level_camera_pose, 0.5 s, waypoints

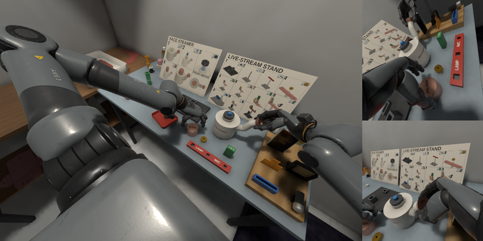R 316 395 322, -59 73 34, 50 0 87, 26, tips 17 23 123, 25 65 125, 6 66 125, -14 61 121. L 59 487 386, 1 100 0, -100 1 -8, 81, tips 17 2 124, 28 -96 125, 6 -95 125, -13 -40 66. Base. Head 42 50. Camera 1357, 0 76 65, 100 0 0
R579599330441573534550500587026t500500500i500500500m500500500r500500500 L515622346501600500400501492081t500500500i500500500m500500500r500500500 B500500500 E500500

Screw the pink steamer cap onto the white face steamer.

R579598330440573534550500587011t503516497i499486496m499495498 L514631347500600501400500491072t500495500i500504500m500504500 E499499
